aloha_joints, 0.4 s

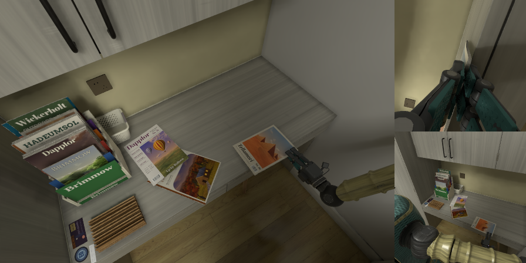R joints 68 73 44 111 111 -76 57, 579 -477 10, 100 4 0, 0 -1 -100, 4. Torso joints 723. Base. Camera 340 66 909, 52 -20 -83, -46 -89 -7
[1.183, 1.270, 0.774, 1.931, 1.935, -1.320, 0.995, 0.03, 0.723, 0.000, 0.000, 0.000]

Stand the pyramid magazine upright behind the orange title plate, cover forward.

[1.193, 1.278, 0.772, 1.934, 1.924, -1.310, 0.983, 0.00, 0.723, 0.000, 0.000, 0.000]
